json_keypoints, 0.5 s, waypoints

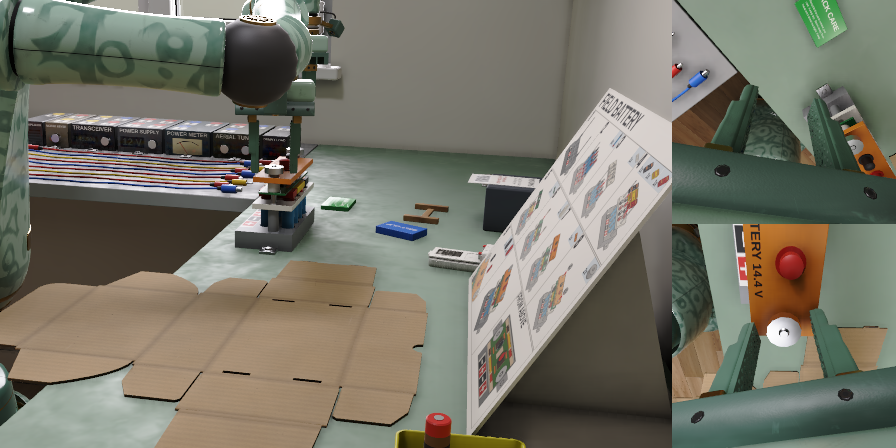R 499 -20 125, 0 -1 -100, 98 -21 1, 44. L 601 231 179, 0 -1 -100, 26 -97 1, 44. Base. Camera 240 -1140 352, 29 92 -26, 96 -29 3
{"right": {"points": [498.8, -18.9, 245.4, 468.1, -13.1, 125.3, 530.6, -26.5, 125.6]}, "left": {"points": [600.9, 232.3, 299.1, 609.7, 200.2, 179.4, 593.1, 261.9, 178.7]}, "base": [0.0, 0.0, 0.000]}

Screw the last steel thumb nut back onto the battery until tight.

{"right": {"points": [498.7, -19.8, 245.1, 479.2, -44.6, 125.0, 519.9, 4.7, 125.2]}, "left": {"points": [600.7, 232.4, 299.4, 609.5, 200.3, 179.8, 592.9, 262.0, 179.1]}, "base": [0.0, 0.1, 0.000]}
